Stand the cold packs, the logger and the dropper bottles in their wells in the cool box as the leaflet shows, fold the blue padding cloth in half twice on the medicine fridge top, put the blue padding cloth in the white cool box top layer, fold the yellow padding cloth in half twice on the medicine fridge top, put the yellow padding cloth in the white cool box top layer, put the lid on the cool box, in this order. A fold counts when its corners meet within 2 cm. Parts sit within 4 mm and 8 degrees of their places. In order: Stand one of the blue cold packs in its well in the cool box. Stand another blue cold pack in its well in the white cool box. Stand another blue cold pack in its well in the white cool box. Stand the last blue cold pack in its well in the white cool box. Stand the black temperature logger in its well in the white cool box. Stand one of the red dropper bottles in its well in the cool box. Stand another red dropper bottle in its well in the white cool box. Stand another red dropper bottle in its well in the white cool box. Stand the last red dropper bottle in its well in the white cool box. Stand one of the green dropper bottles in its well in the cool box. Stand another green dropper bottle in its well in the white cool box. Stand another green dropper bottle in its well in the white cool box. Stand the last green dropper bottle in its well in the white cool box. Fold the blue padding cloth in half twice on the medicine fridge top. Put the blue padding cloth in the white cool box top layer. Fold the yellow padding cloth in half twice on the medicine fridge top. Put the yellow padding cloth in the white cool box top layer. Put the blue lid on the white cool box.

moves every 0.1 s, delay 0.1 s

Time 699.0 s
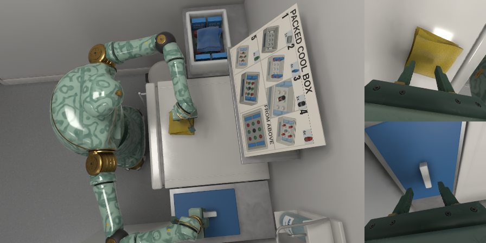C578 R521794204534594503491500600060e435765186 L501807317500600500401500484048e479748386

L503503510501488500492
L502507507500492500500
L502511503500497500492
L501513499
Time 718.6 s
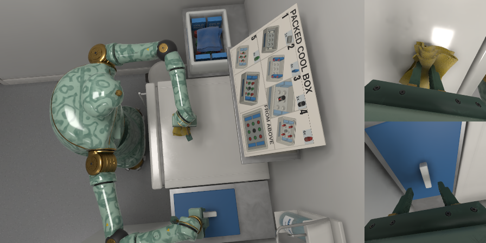C578 R521794204534594503491500600060e435765186 L500817310500600500400500497018e481753378

L499503500501500500491
L499502500501500500491
hold
L500503501
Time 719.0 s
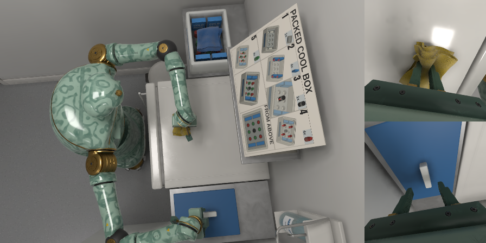C578 R521794204534594503491500600060e435765186 L500817310500600500400500497018e480752378

hold
hold
L500492501
L499483503
L499473505
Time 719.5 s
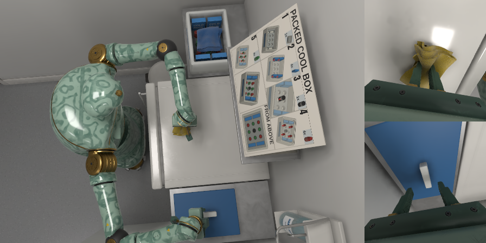C578 R521794204534594503491500600060e435765186 L500816310500600500400500497017e480752378

L499465507
L499463513
L498466520500500499500
L498471526
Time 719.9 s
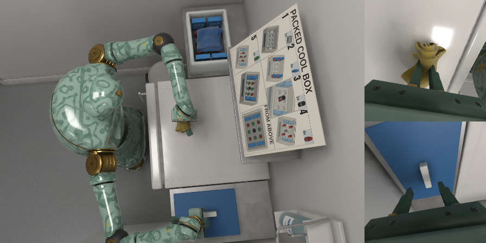C578 R521794204534594503491500600060e435765186 L500803313500600500400500497017e477744381

L498475530500499499500
L498477533500499498500
L498477534500499498500
L498477533501499499500
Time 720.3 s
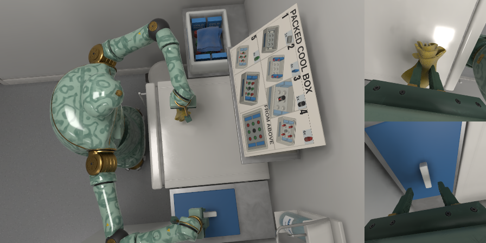C578 R521794204534594503491500600060e435765186 L499791327503600499400503496017e473737393

L499478533501498499500
L499479534501499498500
L498480536500499498500
L498481536
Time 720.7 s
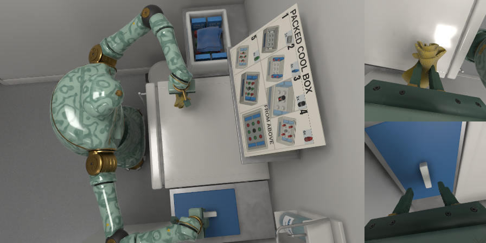C578 R521794204534594503491500600060e435765186 L499781341506600500400506495017e467733405

L499484534501499499500
L499490521501499499500
L499496508
hold
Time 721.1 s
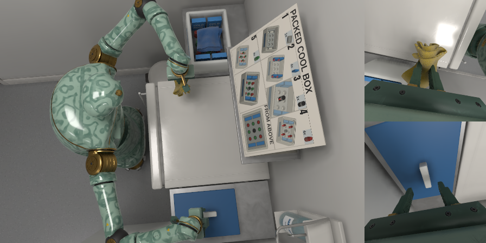C578 R521794204534594503491500600060e435765186 L498776353507600500400507493017e460731415

hold
hold
L499496508500500499500
L499492516
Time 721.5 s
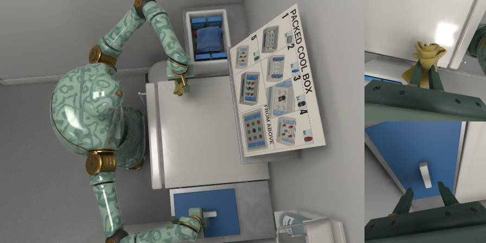C578 R521794204534594503491500600060e435765186 L498776353507600500400507493017e460730415

L499488526500499498500
L499486532
L499484534501499498500
L500485535501498499500
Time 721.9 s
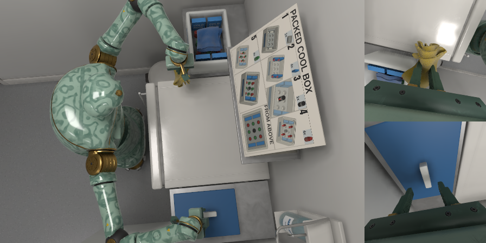C578 R521794204534594503491500600060e435765186 L498772363509600500401509493017e454730422

L503486535501498498500
L506488536
L510491535500500498500e489506515
L513493535500500498500e494509513
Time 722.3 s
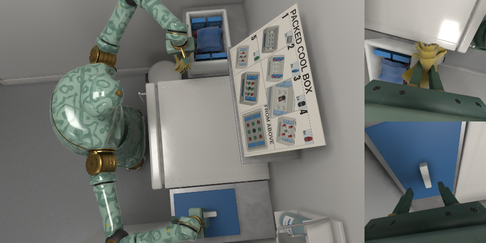C578 R521794204534594503491500600060e435765186 L499766379511599501401511491017e447729429

L516496534501500498500
L518497533501500498500
L519498532501500497500
L519498532
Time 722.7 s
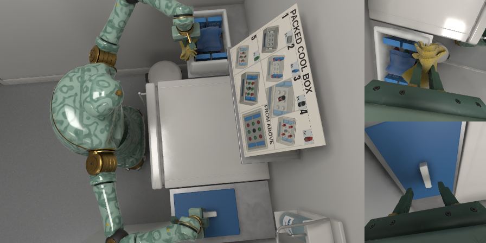C578 R521794204534594503491500600060e435765186 L506764394513599501401513491017e444732434

L519498533500499497500
L519499532
L520500532501500497500
L519502530
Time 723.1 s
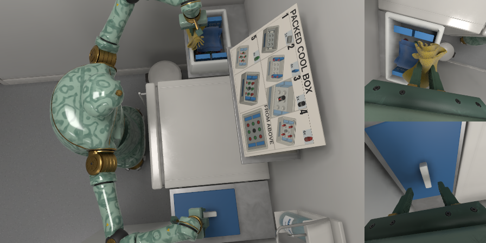C578 R521794204534594503491500600060e435765186 L514764408515599501402515490017e444734436

L514510522501500498500
L508518512
L504518505
L501513501
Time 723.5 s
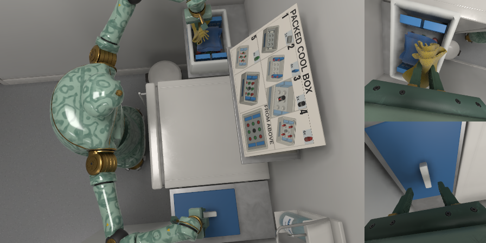C578 R521794204534594503491500600060e435765186 L519769416517599502402517491017e445737437

L500506500
hold
L499500500
hold
hold
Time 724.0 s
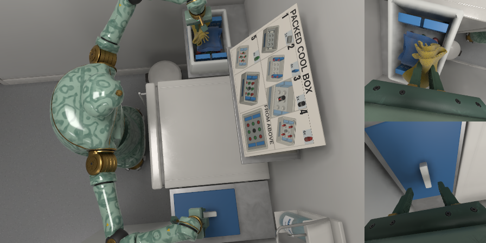C578 R521794204534594503491500600060e435765186 L519772416517598502402517491017e445739438

hold
L500502500500500499500
L501505500
L503509500499500499500
L504511500499500498500
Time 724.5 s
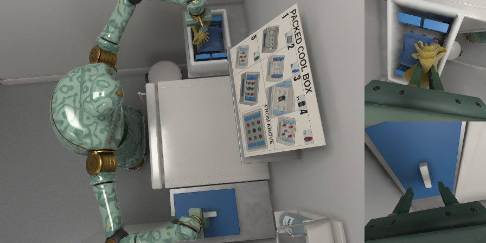C578 R521794204534594503491500600060e435765186 L519774416518598502402518491017e445740439

L505511501500500497500
L506511501500500495500
L508510501500500494500
L509510501501500493500
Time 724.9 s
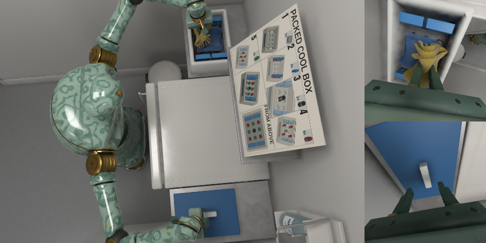C578 R521794204534594503491500600060e435765186 L522779416522597502403522490017e445743440

L510509501501500492500
L511508501500500492500
L512507501500501492500
L512507500501501492500
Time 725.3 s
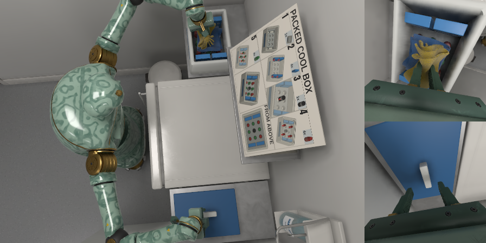C578 R521794204534594503491500600060e435765186 L527783417532595503406532491017e445747442

L511507500
L510507501500500499500
L506508501499500504500
L501509500499500507500
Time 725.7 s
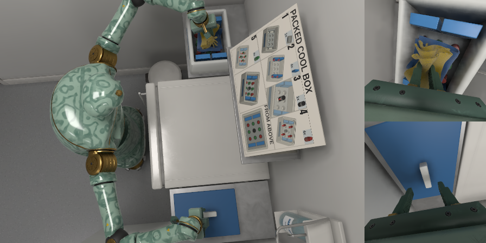C578 R521794204534594503491500600060e435765186 L531786417536593503407536491017e446749443

L499507499500500507500
L499504500500500506500
L499502500
hold
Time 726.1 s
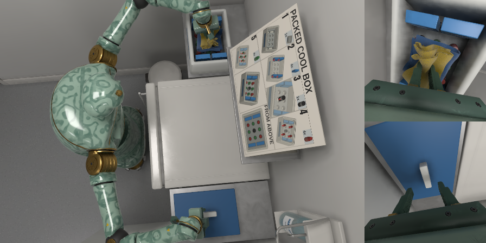C578 R521794204534594503491500600060e435765186 L532789417527596502404527491017e450748440

hold
L499499500500500501500
hold
hold
L500502500500500506500
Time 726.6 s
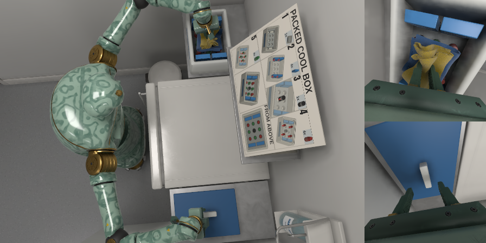C578 R521794204534594503491500600060e435765186 L531789417526597502404526491017e450748439

L500503501499500512500
L501504500499500514500
L501503500499500512510
L500502500500500508509
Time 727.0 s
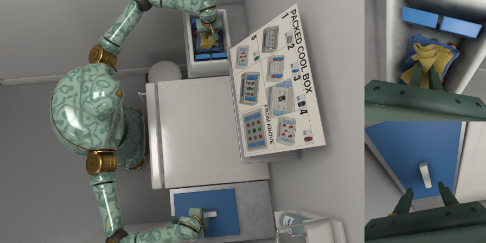C578 R521794204534594503491500600060e435765186 L532790417513599501401513491017e455747434

L499501500500500504507
L499500500500500502500
L500500500500500501509
L501500500
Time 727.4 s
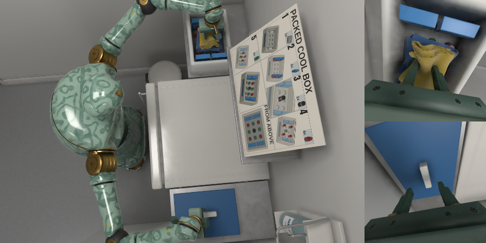C578 R521794204534594503491500600060e435765186 L532791417505600500401505491034e459746430

L501499500500500500508
hold
L500499500500500499508
hold
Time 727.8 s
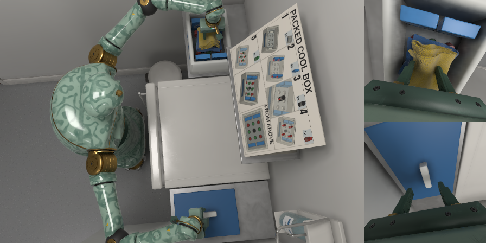C578 R521794204534594503491500600060e435765186 L532791417505600500401505491050e459746430

L500500501500500500508
L501499501
L501499500500500500503
L500498500
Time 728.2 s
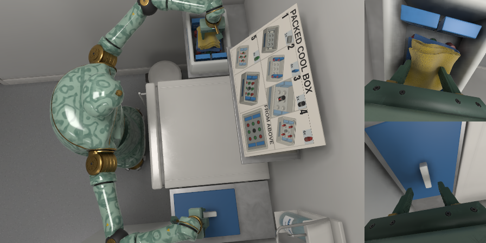C578 R521794204534594503491500600060e435765186 L533791417505600500401505491066e460746429

L499496500
L499491500
L499485500
L499481500500500499500
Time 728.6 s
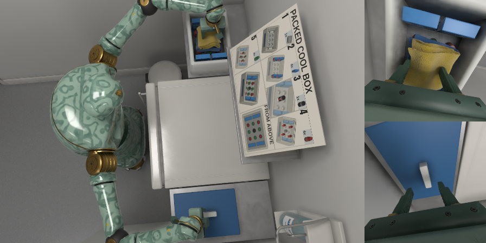C578 R521794204534594503491500600060e435765186 L533789417505600500401505491069e460745429

L498479500500500498500
L497478500500500498500
L496480500500500498500
L497487500
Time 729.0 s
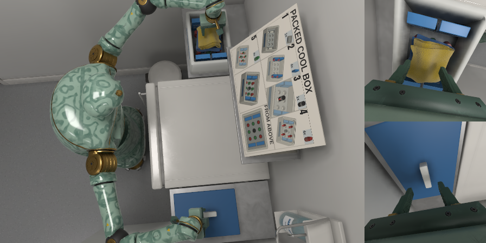C578 R521794204534594503491500600060e435765186 L533782417507600500401507491069e459741427

hold
hold
hold
L501501498501500500476
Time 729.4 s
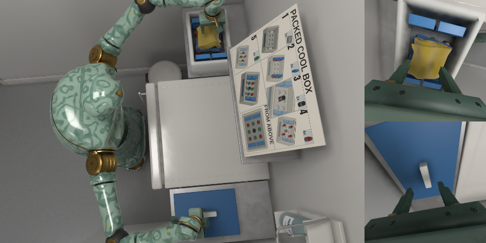C578 R521794204534594503491500600060e435765186 L532778417508600500401508491069e458740427

L504503497501499501460
L505505498500499501462
L505506500500500500477
L504507501
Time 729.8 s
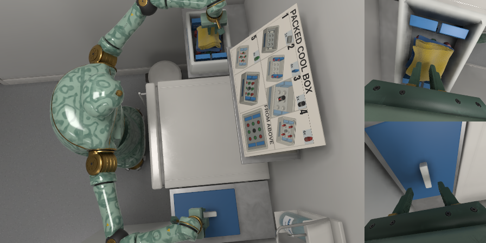C578 R521794204534594503491500600060e435765186 L534780417507600501401507490006e460740426

L503507501
L502508500
L501509500
L501509500
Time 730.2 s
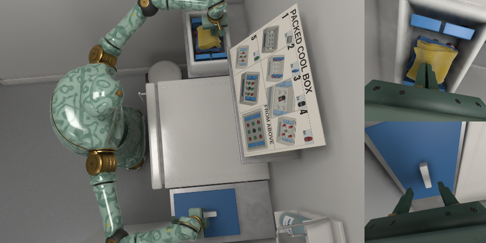C578 R521794204534594503491500600060e435765186 L535783417507600501401508490003e461742426

L500509500
L500508500
L500508501
L501507500
